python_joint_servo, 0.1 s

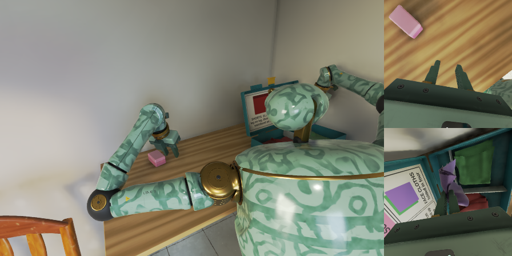R joints 143 44 -105 64 -105 104 -127, 710 -347 173, 28 13 -95, -87 -39 -31, 7. L joints 146 101 -78 132 160 -130 60, 398 395 153, 34 -16 -93, -42 -91 0, 38. Torso joints 86. Base. Camera -260 296 544, 92 1 -40, -2 -100 -8
right.servo_j([2.495, 0.772, -1.827, 1.117, -1.831, 1.821, -2.225])
right.gripper.move(0.007)
left.servo_j([2.551, 1.758, -1.366, 2.306, 2.785, -2.277, 1.041])
left.gripper.move(0.038)
torso.move(0.086)
base.move(0.000, 0.000, 0.000)

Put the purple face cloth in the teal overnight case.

right.servo_j([2.445, 0.763, -1.813, 1.052, -1.821, 1.764, -2.256])
right.gripper.move(0.006)
